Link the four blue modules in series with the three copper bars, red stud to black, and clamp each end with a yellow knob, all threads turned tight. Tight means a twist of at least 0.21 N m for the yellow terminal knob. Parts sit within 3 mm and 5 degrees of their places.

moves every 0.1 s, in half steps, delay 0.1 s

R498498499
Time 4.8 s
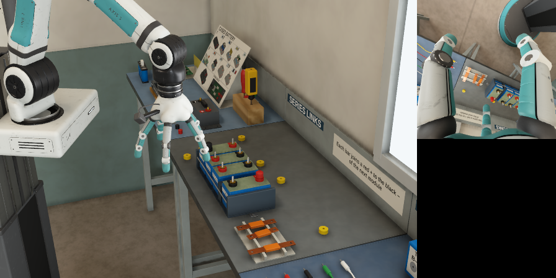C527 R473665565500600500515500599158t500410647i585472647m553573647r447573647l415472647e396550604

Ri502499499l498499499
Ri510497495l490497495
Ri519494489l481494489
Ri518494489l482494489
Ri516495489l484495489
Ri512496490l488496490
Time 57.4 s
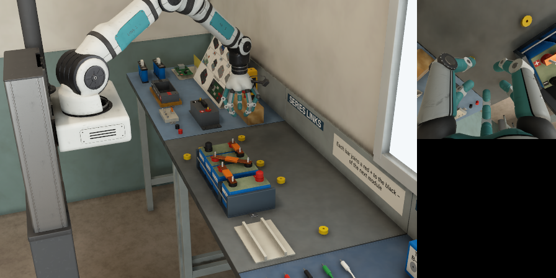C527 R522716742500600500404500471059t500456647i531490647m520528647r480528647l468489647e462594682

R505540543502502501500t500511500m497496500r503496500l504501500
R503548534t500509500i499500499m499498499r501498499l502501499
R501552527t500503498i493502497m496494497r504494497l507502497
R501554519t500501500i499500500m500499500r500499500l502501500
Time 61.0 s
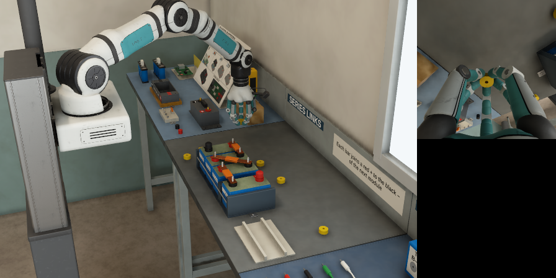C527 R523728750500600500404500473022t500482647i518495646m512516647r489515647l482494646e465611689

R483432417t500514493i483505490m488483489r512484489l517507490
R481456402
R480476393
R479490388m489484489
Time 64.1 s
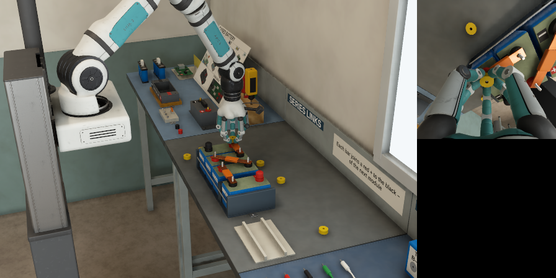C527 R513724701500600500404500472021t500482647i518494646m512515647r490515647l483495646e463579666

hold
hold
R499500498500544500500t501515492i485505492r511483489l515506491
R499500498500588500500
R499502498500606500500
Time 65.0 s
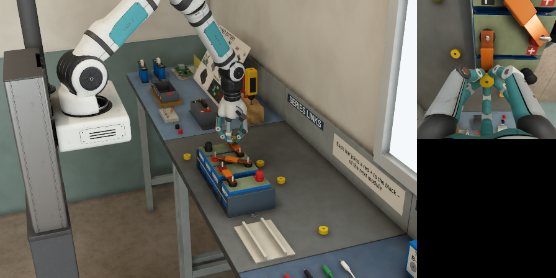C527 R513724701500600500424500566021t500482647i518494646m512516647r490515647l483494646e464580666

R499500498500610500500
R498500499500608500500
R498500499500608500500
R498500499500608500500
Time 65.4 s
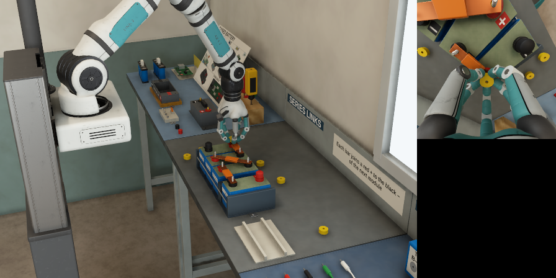C527 R513724700500600499494500600021t500482647i518494646m512516647r490515646l483494646e464580666

R498500499500608500500
R498500499501610498500
R498500499501610498500t501515491m488483488r510483489
R498500499502608501500
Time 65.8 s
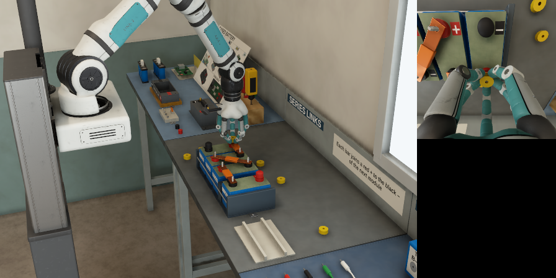C527 R513724700500600499568500574021t500482647i518494646m512516647r490515647l483494646e464580666

R499500498502608501500
R499500498500608500500
R498500499500608500500
R498500499500608500500
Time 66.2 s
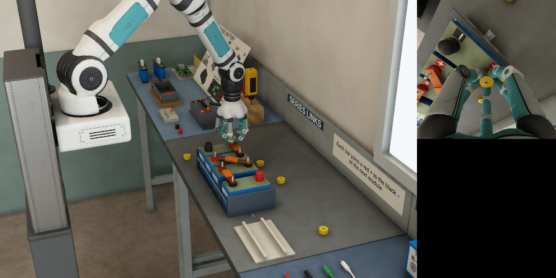C527 R513724700500600500600500504021t500482646i517494646m512515646r489515647l483494646e464580666

R499500498500610500500
R499500498500610500500
R499500498500608500500t501516491i486505492r511484488l515507491
R499500498500608500500t501516491
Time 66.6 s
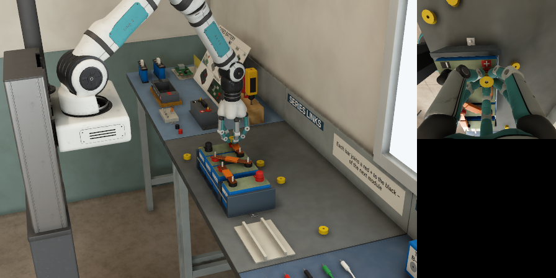C527 R513725701500600500572500431021t500482646i517494646m512515646r489515647l483494646e464580666

R499500498500608500500t501516491
R499500498500608500500t501515491
R499500498500608500500t501515491
R499500498500608500500t501514492i487504493m490484489r510485490l513506492
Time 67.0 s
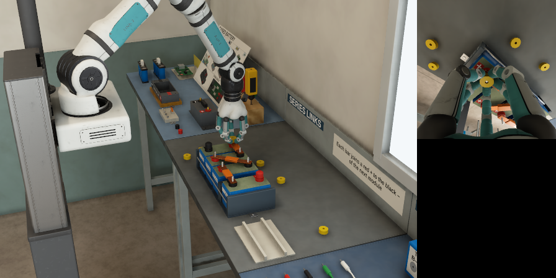C527 R513725701500600500502500400021t500482646i518495646m512515646r489515646l483494646e464580666

R499500498500594500500t500506497i494502497m495493496r505493496l506503497
R499500498500572500500t500500501i500500501m499500500r500500501l500500501
R499500498500528500500t500499500i501500500m500501500r499500500l499500500
R499500498500480500500r499500500
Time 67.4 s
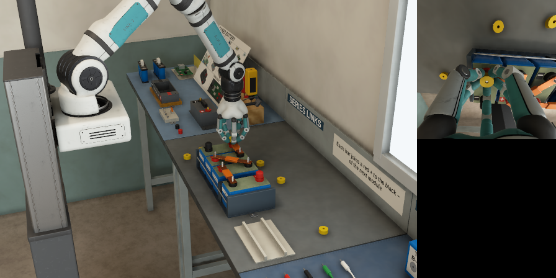C527 R513724701500600500445500417024t500480647i519494647m513516647r489516647l482494647e464580666

R499500498500438500500t500499499i501500499m500500499r499500499l499500499
R499500498500408500500t500498499i502499499m501501499r499501499l498500499
R499498498500396500500t500495499i504498499m503503499r498504499l495499499
R499498498500394500500t500496500i504498500m503503500
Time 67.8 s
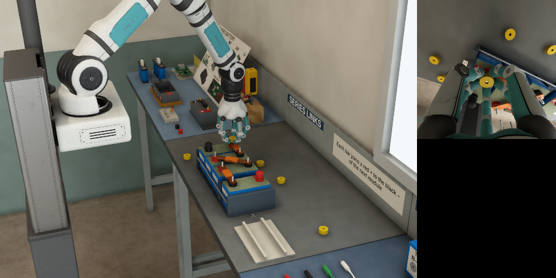C527 R513725701500600500492500400027t500479646i521494646m513518646r487517646l480493646e464580666

R499498498502392501500m502502500l497499500
R499498498502392501500m500501501
R499498498500394500500
R499498498501394498500r500500501l500500501
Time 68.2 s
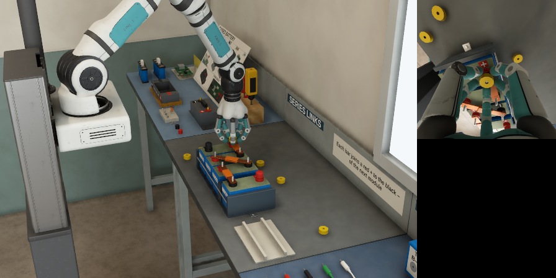C527 R513725701500600500566500425034t500475646i524493646m515520646r486520646l477492646e464580666

R499498498502392501500
R499496496500392500500
R499498498500394500500
R499498498500394500500
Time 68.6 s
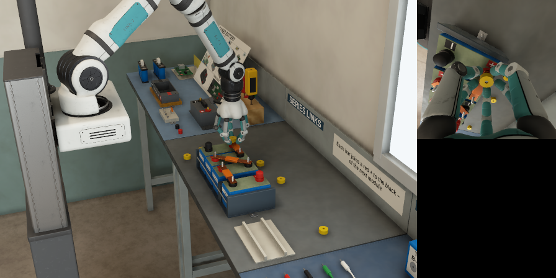C527 R513725700500600500600500495034t500475646i524492646m515520647r486520647l476492647e464580666

R499498498500394500500
R499498498500392500500
R499498498500392500500
R499498498500394500500
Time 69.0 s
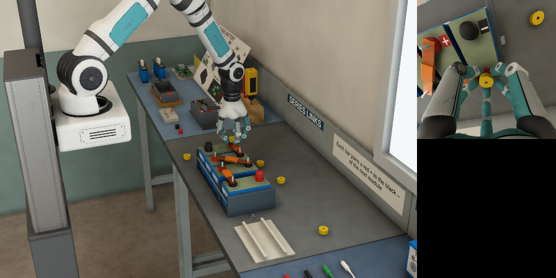C527 R513725701500600500574500568034t500475646i524492646m515520647r486520647l477492647e464580666

R499498498502394501500
R499496498500392500500
R499496498500392500500
R499498498500394500500
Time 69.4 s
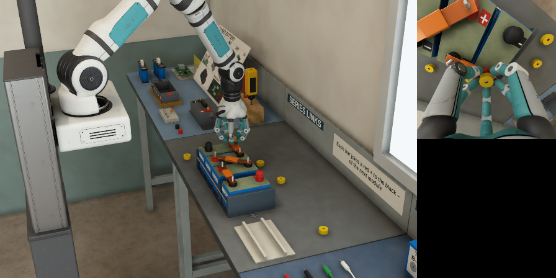C527 R513724701500600500503500600034t500475646i524492646m515520647r486520647l477492647e464579666

R501498498500394500500
R501498498500394500500
R499498498500392500500
R499498498502392501500
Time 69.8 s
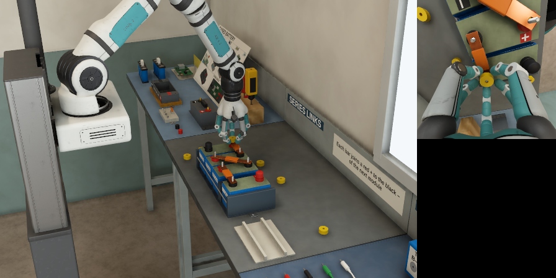C527 R513724701500600500431500573034t500475646i524492646m515520647r486520647l477492647e464580666

R499498498502394501500
R499498498500394500500t500503501i497501501m498497500r502496500l504501500
R499498498501392498500t500504501i496501501m497495500r503495500l505502500
R499498498500412500500t500505500i495501500m497495500l505502500
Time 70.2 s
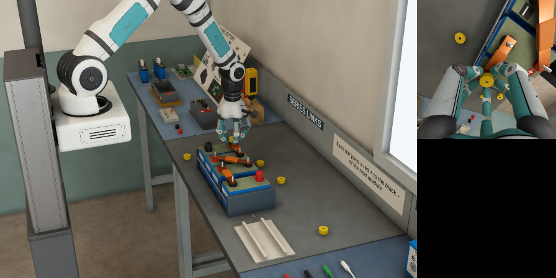C527 R513724701500600500400500501031t500476647i523493647m514519647r486519647l478493647e464580666

R499498498500456500500t500506500i494502500m496495500r504495500l505502500
R499498498i494502499m498497499r501499499l506502499
Rt500502499i498501499m499498499r502498499l502500499
R499498498500500500500t500506496i492502495m495492495r506492495l508502495
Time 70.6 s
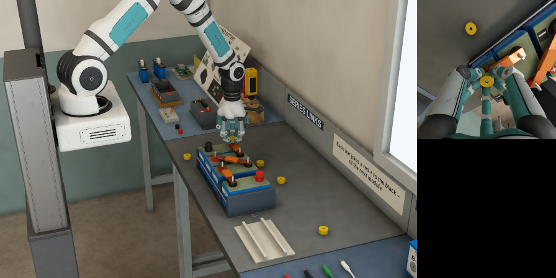C527 R513724701500600500404500472024t500480648i519494648m512517648r488516648l482494648e464580666

R499498498500520500500t500511493i486504491m491486491r510486491l514505491
R499498498500562500500t500514492i481506489m488482488r513483488l518506489
R499496498500594500500i482506490m488484489
R499496498500604500500r511484489
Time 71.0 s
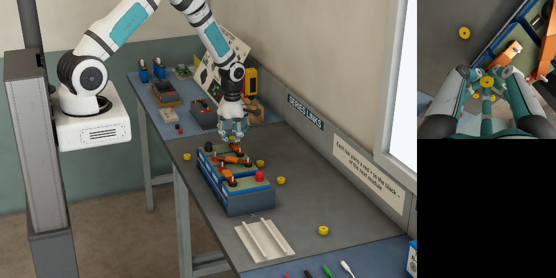C527 R513725701500600500400500501021t500481646i518494646m511515647r490515647l483495646e464580666

R499496498501606498500i483507490
R499496498501608498500m489484489r510484489
R499496498500608500500
R499496498500608500500
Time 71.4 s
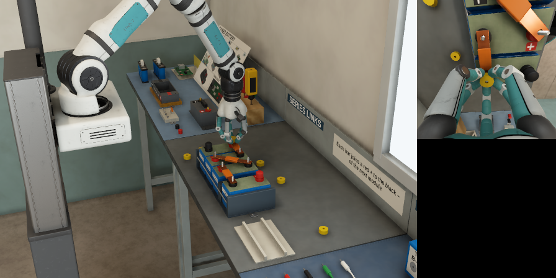C527 R513725701500600500431500572021t500481646i518494646m511515647r489515647l483494646e464580666

R499496498500606500500
R497496497500606500500
R497496497500608500500
R499496498500608500500
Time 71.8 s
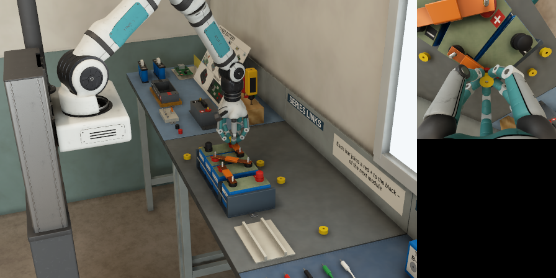C527 R513725701500600500503500600021t500481646i518494646m511515647r489515647l483494646e464580666

R499496498500606500500
R498496499500606500500
R498496499500608500500
R498496499500608500500
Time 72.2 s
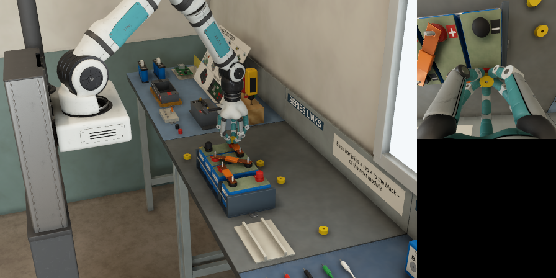C527 R513725700500600500573501568021t500481647i518494646m510515646r489515647l483494646e464580666

R498496499500608500500
R498496499501608498500m491484490
R498496499501606498500
R498494499500606500500
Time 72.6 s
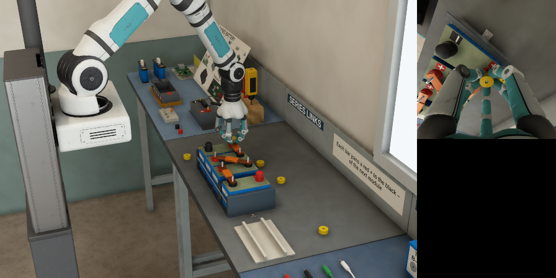C527 R513725700500600500600500495021t500481646i518494646m511515647r489515647l483494646e464580666

R498496499500608500500
R498496499500608500500r509483490
R498494499501606498500
R500496500501606498500
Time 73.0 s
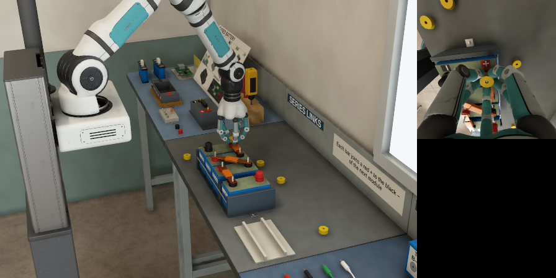C527 R513725700500600499566500425021t500481646i518494646m511515647r489515647l483495646e464580666

R501496498502608501500
R501496498502608501500
R499496498500608500500
R498496499500602500500t500510495i488505493m493488493r507488492l512504493
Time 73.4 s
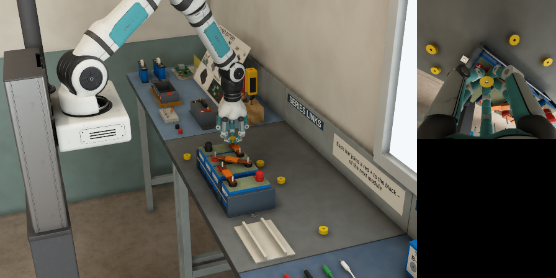C527 R513725701500600500493500400022t500481646i518494646m511515646r489515647l483494646e464580666

R499496498500584500500t500503498i496502498m498496498r502496498l504501498
R499494498501556498500t500499500i501500500m500501500r499500500l499500500
R499496498501506498500m500501500r499500500
R501496498500460500500t500499500m500501500r499500500l499500500
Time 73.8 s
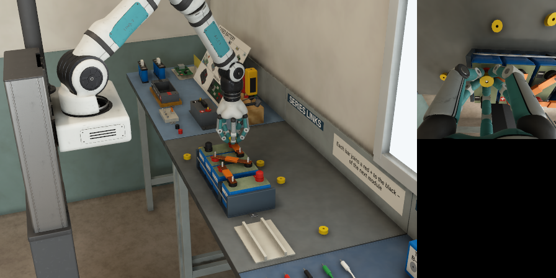C527 R513725701500600500444500417025t500479647i519493647m512517647r488516647l482494647e464580666

R499496498500424500500i500500499r500500499
R499498498502402501500t500497499i503499499m503501499r499503499l497499499
R499498498502394501500i504498499m504502499r498504499l496499499
R499498498500394500500t500497500i504498500m503502499l496499499
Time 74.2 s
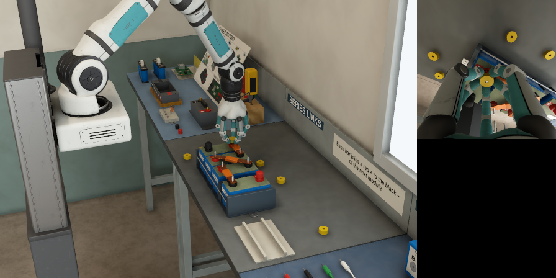C527 R513724701500600500500500400028t500478646i521493646m513518647r487517647l480493646e463579666

R499498498500392500500i502499500r499502500
R499498498500392500500i501500501l499500501
R499498496500394500500
R499498498500394500500
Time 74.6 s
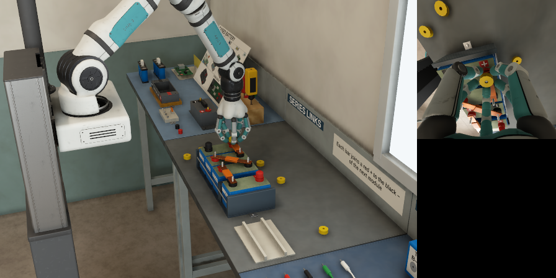C527 R513724701500600500572500430033t500475646i524492646m515520646r486520646l476492646e464579666

R499498498500394500500
R499498498500392500500
R499498498500392500500
R499498498500394500500
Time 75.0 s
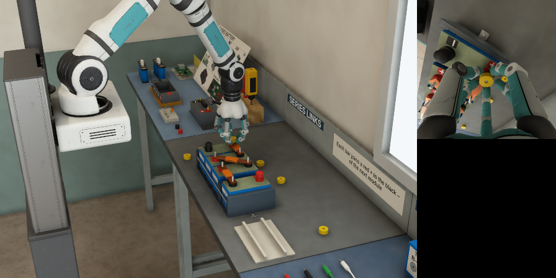C527 R513724701500600500600500503033t500475647i524492647m515520646r486520646l477492647e464579666

R499498498500394500500
R499498498500392500500
R499498498500392500500
R499498498500394500500
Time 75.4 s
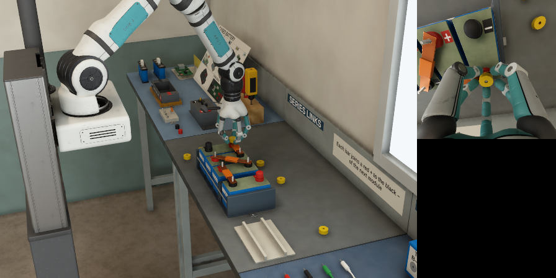C527 R513724701500600500568500573033t500475647i524492647m515520646r486520646l477493647e463579666

R499498498500394500500
R499498498500394500500
R499498498500392500500
R499498498500392500500
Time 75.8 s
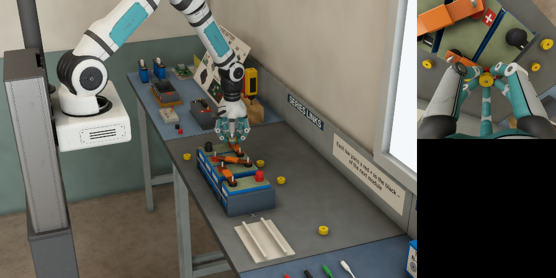C527 R513724701500600500496500600033t500475647i524492647m515520646r486520646l477493647e464579666

R499498498500394500500
R499498498500394500500
R499496498500392500500
R499496498500392500500
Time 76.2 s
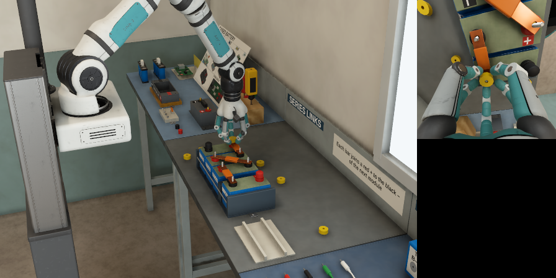C527 R513725701500600500425500567033t500475647i524492647m515520646r486520646l477493647e464580666

R499498498500394500500t500501500i498500500r501499500l502500500
R499498498500394500500t500505500i495502500m498497500r503496500l505502500
R499498498502396501500
R499498498502428501500t500505500i495502500m497497501r503496500l505502500
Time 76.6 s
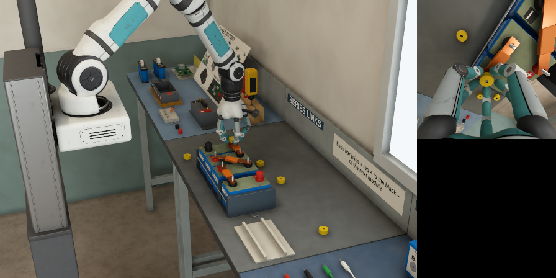C527 R513724701500600500400500494029t500478647i522493647m514519646r487518647l479493647e463580666

Rt500500499i494502500m497497501r503496500l506502500
R499498498500494500500t500499500i499500500m497496500r501500500l506502500
Rm496495499r500500499l501500499
Rt500505498i492502495m496494496r504494496l507502495
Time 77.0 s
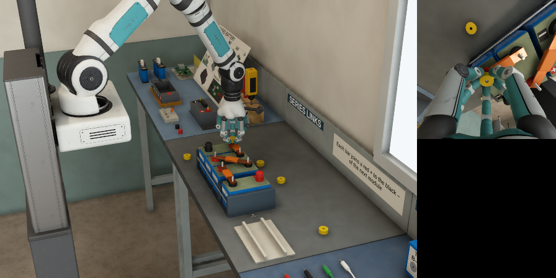C527 R513724701500600500404500471025t500478647i520494648m512517648r488516647l482494648e464579666

Rt500511495i485504492m492489492r508488493l514505491
Rt500513494i482506490m490487490r510486491l518506490
R499498498500518500500
R499498498500558500500i482506490m491486491r510486491l517506490
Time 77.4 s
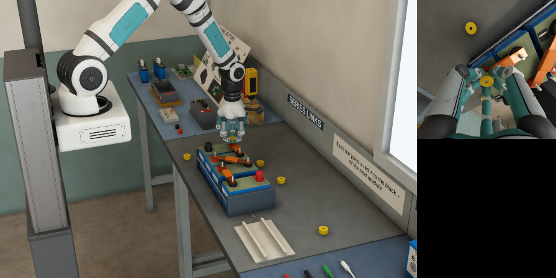C527 R513725701500600500404500473022t500481646i518494647m511516646r489515646l483494647e464580666

R499496498500592500500
R499496498500604500500t500512494i481506489m490485490r510485490l518507489
R499498498500606500500
R499496498500608500500
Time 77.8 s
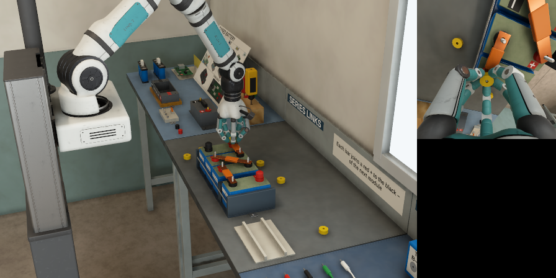C527 R513725701500600500407500537021t500481646i518494647m511515646r490515646l483494647e464580666

R499496498500608500500
R499498498500606500500
R497496497500606500500
R497496497500608500500
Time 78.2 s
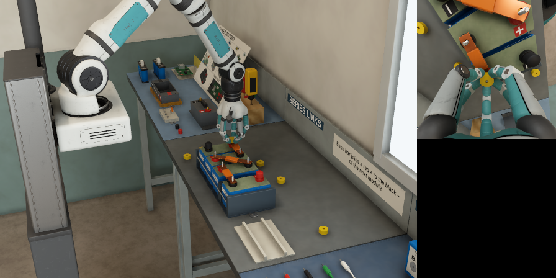C527 R513725701500600500462500592021t500481646i518494647m511515646r490515646l483494647e464580666

R499496498500608500500
R499496498499608502500
R497496497499608502500
R498496499500606500500
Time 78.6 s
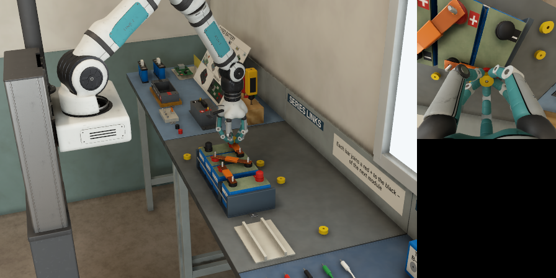C527 R513725700500600500540500592021t500481646i518494647m511515646r490515646l483494647e464580666

R498496499500606500500
R498496499500608500500
R498496499500608500500
R498496499501606498500
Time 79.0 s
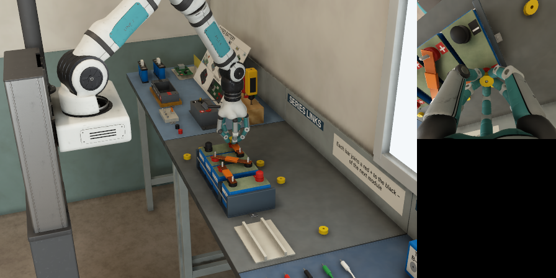C527 R513725700499600500593501536021t500481646i518494647m511515646r490515646l483494647e464580666

R498496499501606498500
R498496499500608500500
R498496499500608500500i482507490r510484490l519506489
R498496499501608498500
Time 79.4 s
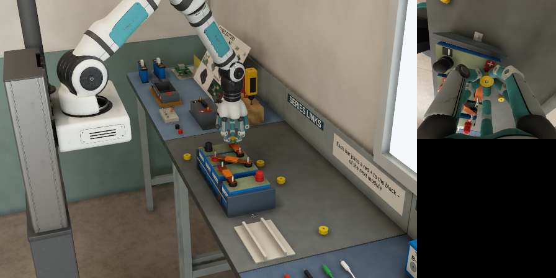C527 R513725700499600499591500458021t500481646i518495647m511516646r490515646l483495647e464580666

R500496500501606498500
R501496498502606501500
R501496498502608501500
R501496498500608500500
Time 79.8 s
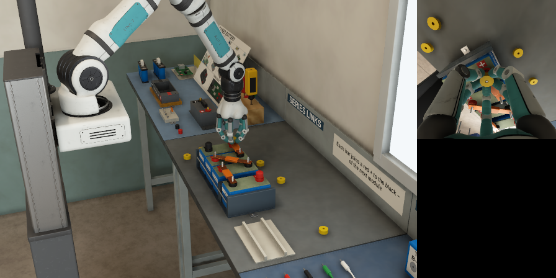C527 R513725700499600500534500406021t500481646i518495647m510516646r489515646l483494647e464580666

R500496500499606498500
R498496499501604498500t500510495i486505492m493488493r508488492l514506492
R499496498500586500500t500503499i495502498m498496498r503496498l505502498
R501496498500560500500t500499500i500499500m500500499r499500500l499500500
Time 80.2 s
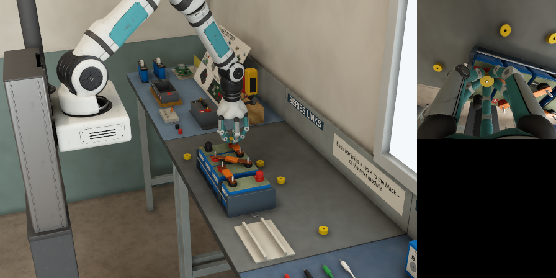C527 R513725701500600500459500409022t500481646i518495647m511516647r489515646l483494647e464580666

R499496498500512500500i501500500m500501500
R499496498500464500500t500499499r499500499l499499499
R499498498500426500500t500499499i501500499m500500499r500500499
R499498498502404501500t500497499i502499499m502501499r499502499l498499499
